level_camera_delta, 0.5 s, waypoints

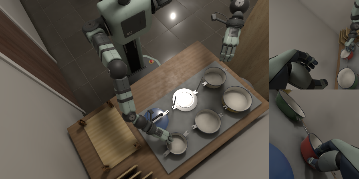R 39 994 140, 27 95 -15, 83 -31 -45, 0, tips 14 41 102, 17 50 105, 5 57 103, -10 53 102. L 288 681 435, -11 91 -40, 26 41 87, 40, tips 13 -13 104, 18 -65 105, 3 -66 105, -10 -66 102. Base. Camera 1031, -13 91 40, 99 14 0

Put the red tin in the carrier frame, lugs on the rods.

R502464505t502522487i499482492m500499500r500497499 L500500500500500500501t500500500i500500500m500500500r500501500
